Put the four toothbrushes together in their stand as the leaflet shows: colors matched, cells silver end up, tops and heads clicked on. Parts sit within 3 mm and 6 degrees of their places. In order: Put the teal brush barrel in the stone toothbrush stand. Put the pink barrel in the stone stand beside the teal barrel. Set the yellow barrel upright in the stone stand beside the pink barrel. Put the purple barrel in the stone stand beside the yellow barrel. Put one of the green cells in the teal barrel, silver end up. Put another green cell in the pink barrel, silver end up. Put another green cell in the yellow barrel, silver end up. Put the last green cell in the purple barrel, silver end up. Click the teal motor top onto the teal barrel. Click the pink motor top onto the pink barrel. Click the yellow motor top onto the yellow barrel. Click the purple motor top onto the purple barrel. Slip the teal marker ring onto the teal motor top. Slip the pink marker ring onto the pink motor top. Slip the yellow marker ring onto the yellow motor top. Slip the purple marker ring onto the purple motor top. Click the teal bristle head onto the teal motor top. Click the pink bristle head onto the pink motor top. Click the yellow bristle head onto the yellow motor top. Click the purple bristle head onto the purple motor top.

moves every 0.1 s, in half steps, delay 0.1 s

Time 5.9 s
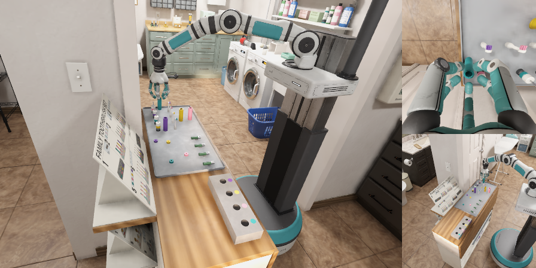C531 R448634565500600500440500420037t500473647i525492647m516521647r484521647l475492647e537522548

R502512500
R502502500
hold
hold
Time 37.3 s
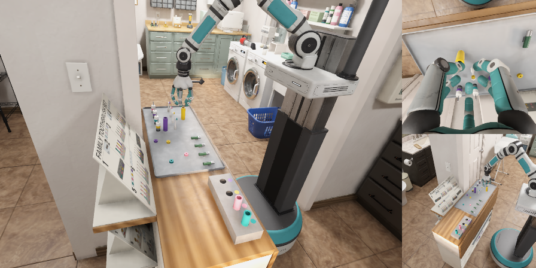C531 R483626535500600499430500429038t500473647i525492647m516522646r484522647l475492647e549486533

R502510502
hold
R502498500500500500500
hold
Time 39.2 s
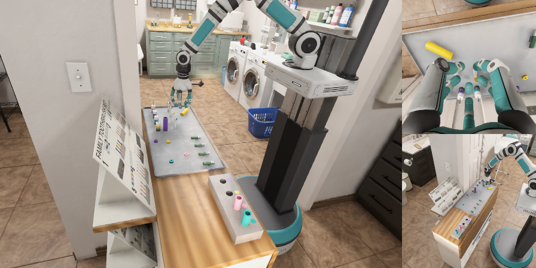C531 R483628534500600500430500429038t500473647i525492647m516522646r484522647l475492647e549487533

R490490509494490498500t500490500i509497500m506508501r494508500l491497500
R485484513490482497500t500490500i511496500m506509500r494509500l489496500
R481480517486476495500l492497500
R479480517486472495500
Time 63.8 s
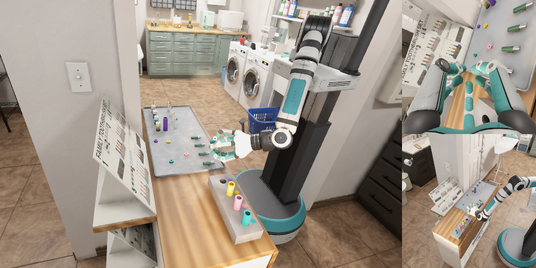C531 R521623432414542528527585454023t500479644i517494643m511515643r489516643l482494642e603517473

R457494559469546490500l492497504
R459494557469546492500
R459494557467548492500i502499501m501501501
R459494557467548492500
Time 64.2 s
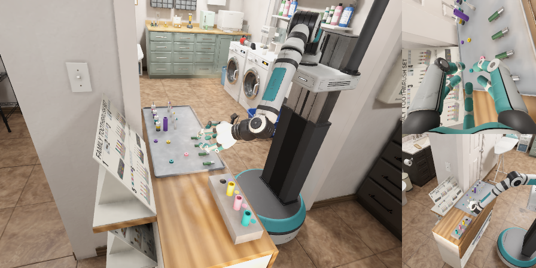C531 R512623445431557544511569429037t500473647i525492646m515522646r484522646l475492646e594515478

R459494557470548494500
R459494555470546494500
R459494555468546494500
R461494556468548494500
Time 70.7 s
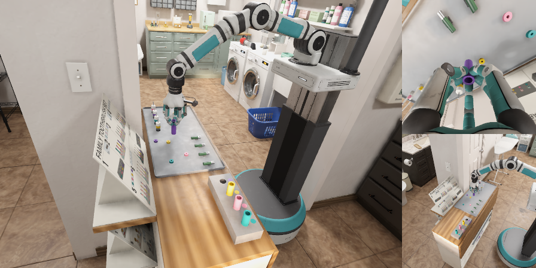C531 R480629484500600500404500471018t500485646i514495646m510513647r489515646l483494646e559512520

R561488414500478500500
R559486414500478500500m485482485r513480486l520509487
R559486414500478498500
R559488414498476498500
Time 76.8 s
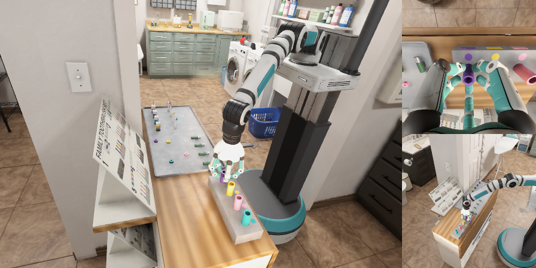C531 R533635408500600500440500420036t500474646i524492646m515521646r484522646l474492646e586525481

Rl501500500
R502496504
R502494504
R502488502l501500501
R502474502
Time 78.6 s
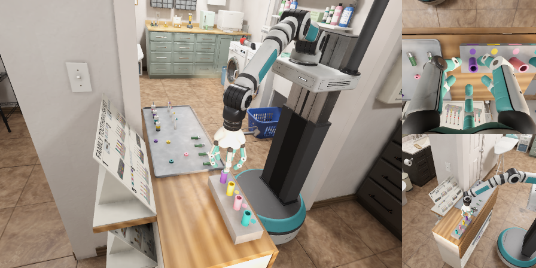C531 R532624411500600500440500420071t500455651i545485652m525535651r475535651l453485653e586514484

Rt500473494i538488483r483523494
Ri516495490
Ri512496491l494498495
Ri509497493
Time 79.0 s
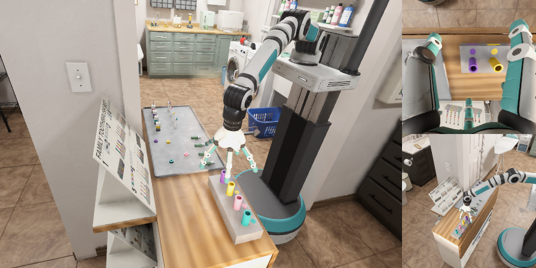C531 R532624411500600500440500420158t500411647i603467637m551571647r448571647l390464632e586514484

Ri507497494m501501500
Ri503499497l499500499
Rt500507500m498496500r502497500
R500498504t500510500m495493500r504495500
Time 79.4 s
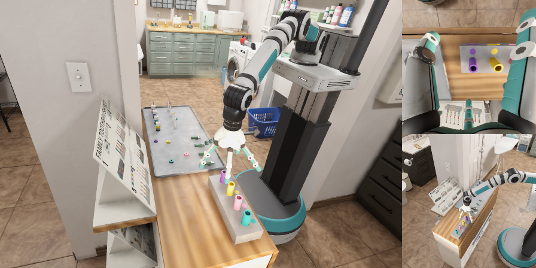C531 R532624411500600500440500420158t500410646i612464630m553573646r447572647l388464630e586514484

R498498508t500512500m494491500r506492500
R499498512500502500500t500510500m494492500r506492500
R497500518500504500500t500507500m494491500r506491500
R494502526500506500500t500505500m493491500r506491500
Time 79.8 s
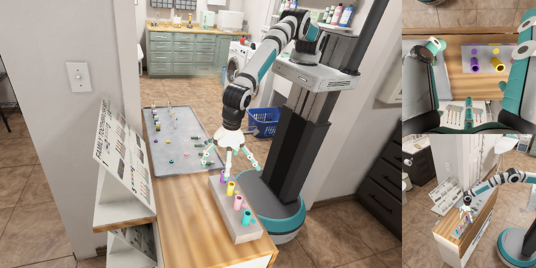C531 R531624412500600500439500421138t500424647i613463629m546563647r454563647l389464631e586514484

R490506537500508500500t500504500m493491500r506491500
R489506545500512500500t500505500m493491500r506491500
R487508551498516500500t500506500m493491500r507491500
R485508555500518500500t500508500m493491500r507491500
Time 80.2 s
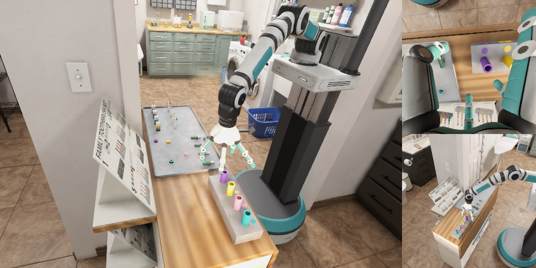C531 R528627421500600500432500427114t500431647i613463629m537551647r462551647l389464631e583509488

R485506553500518500500t500508500m493490500r507491500
R485508549500520500500t500508500m493490500r507491500
R487508547500520500500t500508500m493490500r507491500
R487508547500518502500t500508500m493490500r507491500
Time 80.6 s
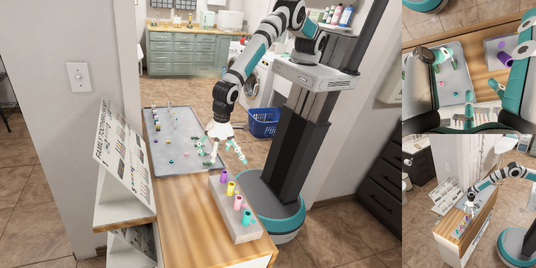C531 R525629431500600500422500437092t500440647i613463629m529541647r469542647l389464631e581506491

R489506547500518502500t500509500m493490500r507490500
R487506547500520500500t500510500m497495500r504494500
R487506547500520500500t500511500m497496500r503495500
R487508549500520500500t500511500r502497500
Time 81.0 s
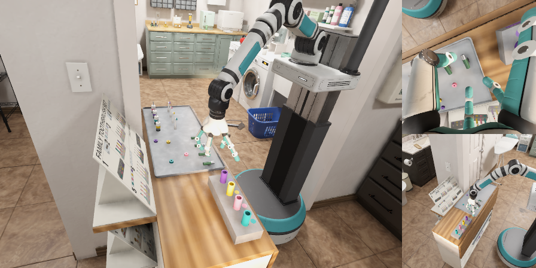C531 R521631442500600500413500451068t500453647i613463629m523531647r477532647l389464631e578503496

R485508551500518500500t500511500
R485508553500518500500t500504499i499500501m497496499r504495499l499500499
R485512553500518500500t500501500i501500500m500499500r501499500l498499498
R485518551500516500500t500502500
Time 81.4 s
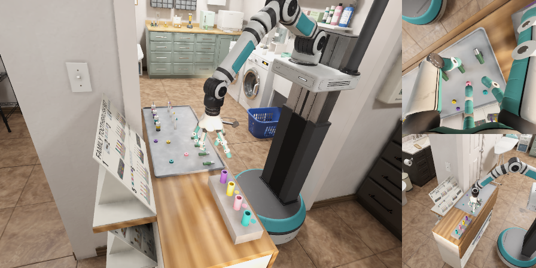C531 R518633451500600500408500462057t500462646i613463629m521529647r479529647l389464631e576501500

R490522541500512500500m501501500r499501500
R495524524500508502500t500502500l499500499
R499522510
R500516504
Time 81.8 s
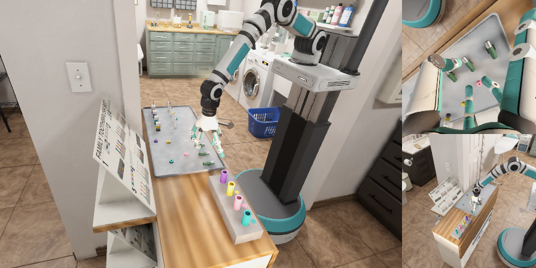C531 R515639458499600500405499470056t500464646i612464630m521529647r479529647l388463630e573503502

R500510504500500500500l498499498
hold
Rl498499498
hold
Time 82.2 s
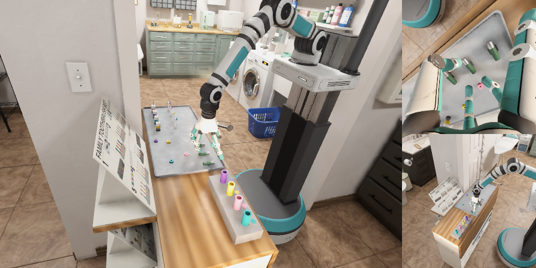C531 R515641458499600500405500470057t500463646i612464630m522529646r479529647l387463629e572505502

R502498502
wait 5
R502500502
R502504502
R502518500
R504530500500502498500
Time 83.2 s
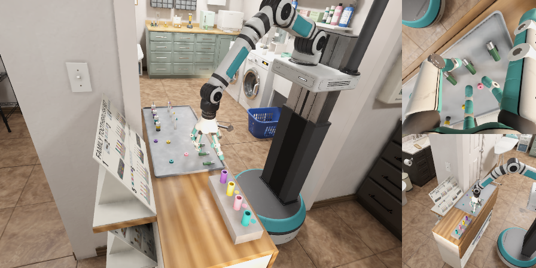C531 R515642458499600500405499470057t500463646i612464630m522529646r479529647l387463629e572505502

R504536502
R500532502
R502522504
R502508504
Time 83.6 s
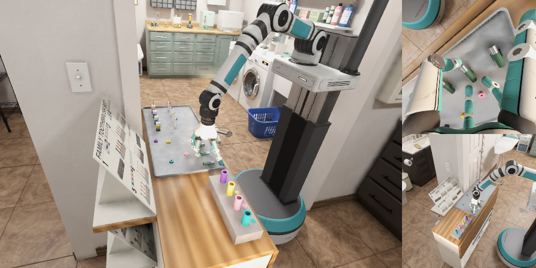C531 R516650458500600500404501470057t500463646i612464630m522529646r479529647l387463629e570512500

R500500502
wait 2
Rt500501500i501499499m499499500r501499500
Rt500505500m497497500r503496500
R502500502
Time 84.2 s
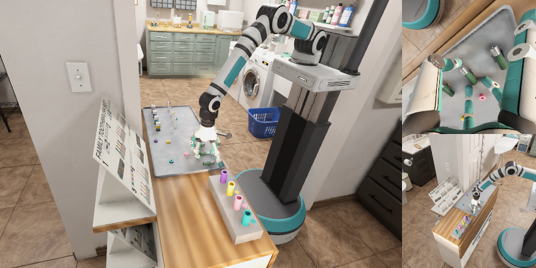C531 R516650458500600500404500471056t500464646i612464630m521529646r479529646l387463629e570512500

Rt500505500m497496500r503496500
Rt500505500m497496500r503496500
Rt500505500r503496500
Rt500505500m497496500r503496500
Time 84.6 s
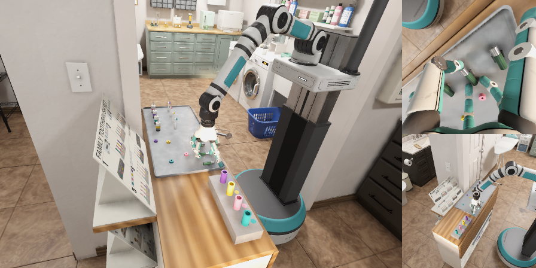C531 R516650458500600500404500470045t500470647i613463629m518525646r482525646l387463629e570512500

Rt500505500m498496500r503496500
Rt500505500m498496500r503496500
Rt500505500m497496500r503496500
Rt500505500m497496500r503496500
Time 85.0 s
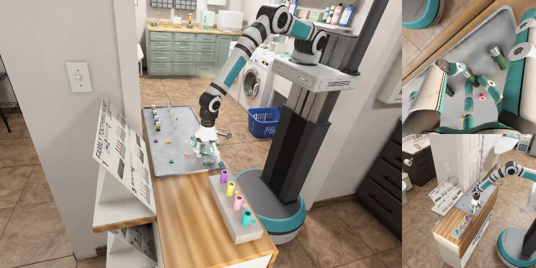C531 R516650458500600500404500470034t500476647i613463629m515521646r485520646l387463629e570512500

Rt500505500r503496500
Rt500501499m499499499r501499499
Rt500504498i498501501m497497498r503497498l502501502
Rt500505497i495502505m496496497r504496497l506502505
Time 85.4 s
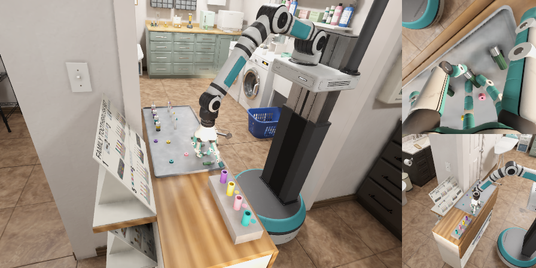C531 R516650458500600500404500470028t500480647i613463629m514518647r487517647l387463629e570512500

Ri494502505l507503506
Rt500505498i494502505r504496498l506502505
Ri492503506m496498498r505497498l506502505
Rt500502499i495502504m495498499l506502505
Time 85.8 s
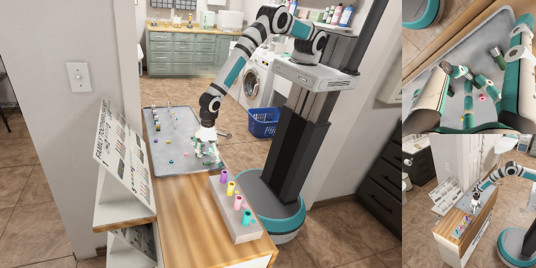C531 R516651458500600500404500470023t500483645i605466636m514516645r487516646l393466634e570512500

Rr505498498l506502504
Rl506502504
Rt500500499i501500499m496500499r504500499
Ri502500499l503501502
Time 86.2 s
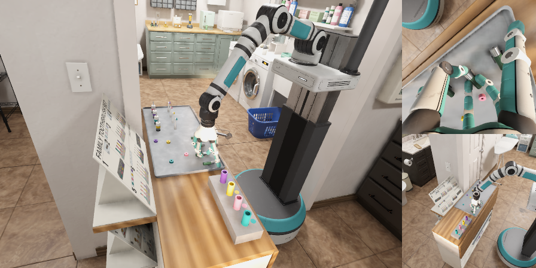C531 R516651458500600500404500470023t500483645i600467640m513516646r487515646l401468640e570512500

Ri502499498m495500499r505500499
R500494502t500501500
R500486502i503499498
R502468500496506502500t500502500m498498499r503498499
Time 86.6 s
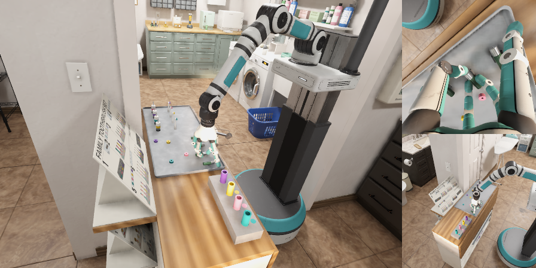C531 R516650458500600500404500470024t500483645i599468641m513517646r487516646l403469642e570512501

R506452494492514506500
R514438473485526509500m497498498
R523432447475538512500r503498498
R526442432471546514500t500502499l501500500
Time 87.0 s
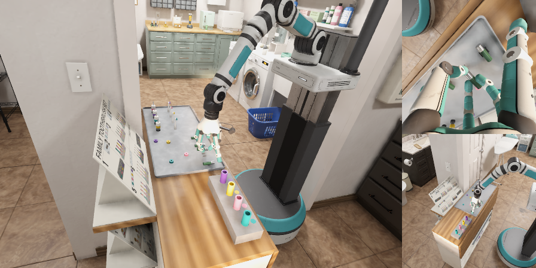C531 R517639453495599491401493485023t500483645i602467638m514516646r487516646l403469642e573503502

R528458430471548512500i499500501r504497498
R528472430469546510500t500502499i498501501m498498499l503501501
R526478430466546508500t500497502i510497491m502502502r498502502l483494487
R521484447472538506500t500500502m500500502r499500502
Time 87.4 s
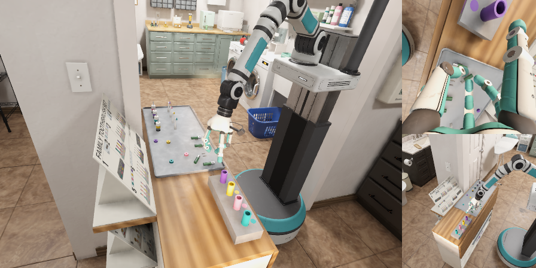C531 R523631436480594473404486524016t500485644i601467639m510514644r491513644l405469642e581493499

R511492477486518503500m500499502r500499502
Rt500503501m498497501r502498501
Rt500504500m497496500r503497500
R502498504500500500500t500504500m497496500r503496500l499500499
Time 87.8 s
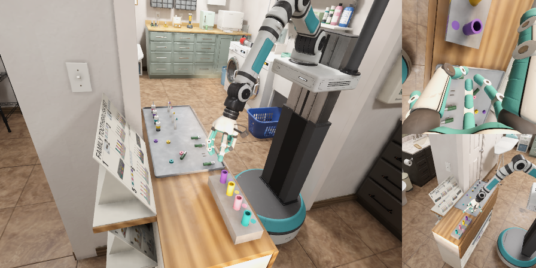C531 R525629431474591467408488537016t500485646i612464630m510514647r490513647l388463630e584492497

R502498502t500505500m497496500r503496500
Rt500504500m497496500r503496500
Rt500504500m497496500r503495500
Rt500505500m496495499r504495499
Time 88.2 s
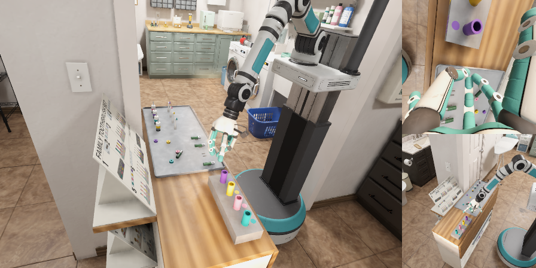C531 R525629431474591467408488537006t500491646i612464629m508510647r493509647l387463629e585492497

Rt500497500m500500499r500501499
R498498506500498500500t500492500m502504499r497505499
R494498508500494500500t500488500m504508499r495508499
R483500515502486498500t500488500m506510500r494510500
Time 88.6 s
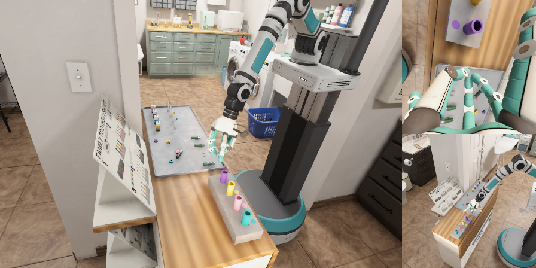C531 R524630431475591467407487535011t500486646i612464629m508511646r492510646l387463629e584492497

R473500524506478496500t500488500m507510500r493510500
R467500526506472496500t500490500m506509501r494509501
R467502526508466496500
R469502524508464496500
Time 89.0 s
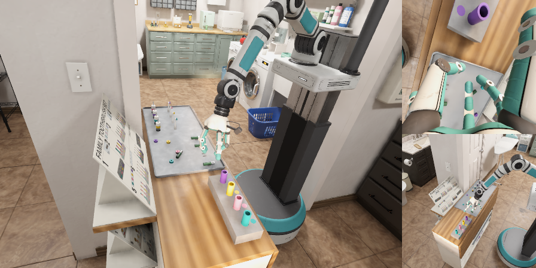C531 R518630436485593468402489515036t500473646i612464629m515521647r485521647l387463629e578495501

R473500524510464495500r499502500
R475502522510464497500
R473500520508464498500
R475500522510466497500
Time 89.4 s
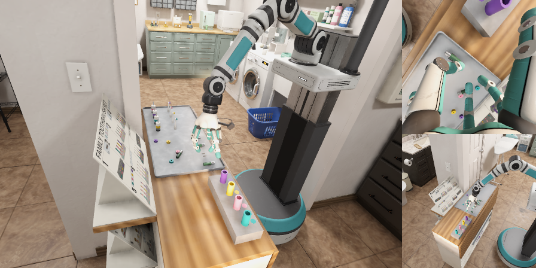C531 R512631440496596472401492486039t500472647i612464629m516522647r484522647l387463629e573500503

R477500519510466499500
R477502519510464501500
R477500517510464501500
R477500517508466502500
